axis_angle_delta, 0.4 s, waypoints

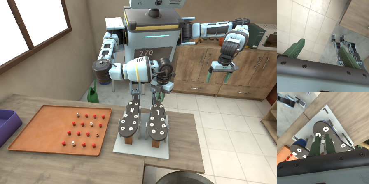R 418 -43 197, 0 -1 -100, 73 69 -1, 16. L 377 331 249, 0 1 -100, -20 -98 0, 100. Base. Camera 1040 -307 768, -77 17 -62, 20 98 1

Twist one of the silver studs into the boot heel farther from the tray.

right position: -0.2 1.2 0.1; rotation: 0.00 0.00 1.00 3.0; gripper: 0.0
left position: 0.0 0.0 -0.1; rotation: 0.14 0.99 0.03 0.1
base: 0.0 0.0 0.0
